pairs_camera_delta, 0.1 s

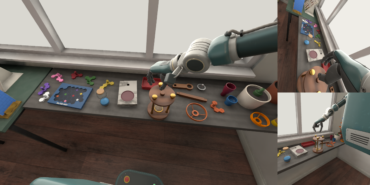R 78 -34 519, 0 59 81, -73 -56 40, 34, tips 15 22 124, 24 71 125, 6 71 125, -10 41 66, -21 39 60. Base. Camera 669, 0 -60 -80

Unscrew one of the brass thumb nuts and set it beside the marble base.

position x=-1 y=+2 z=+2 rotation rx=-0.1 ry=+4.7 rz=+5.8 grip=-1 thumb thumb_x=+0 thumb_y=+0 thumb_z=+0 index index_x=+0 index_y=+0 index_z=+0 middle middle_x=+0 middle_y=+0 middle_z=+0 little little_x=+0 little_y=+0 little_z=+0 | base forward=+0 left=+0 turn_left=+0.0
